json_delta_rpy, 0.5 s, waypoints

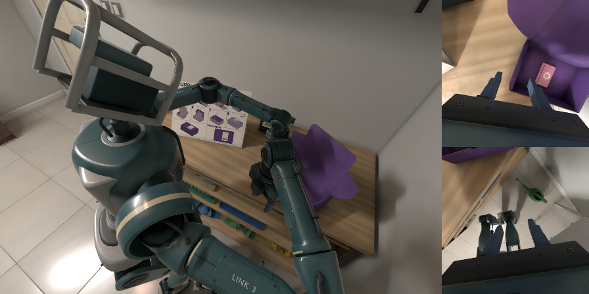R 328 -219 242, 0 1 -100, -1 -100 -1, 52. L 582 -22 148, 27 4 -96, 9 -100 -1, 55. Base. Camera 65 -430 776, 34 62 -71, 89 -46 3

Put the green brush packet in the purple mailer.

{"right": {"position": {"x": -0.4, "y": 0.4, "z": 0.4}, "rotation": {"roll": -0.1, "pitch": -0.1, "yaw": 0.0}}, "left": {"position": {"x": -0.5, "y": 0.1, "z": 0.4}, "rotation": {"roll": -0.1, "pitch": 0.0, "yaw": 0.0}}, "base": {"forward": -34.6, "left": 46.7, "turn_left": 8.7}}
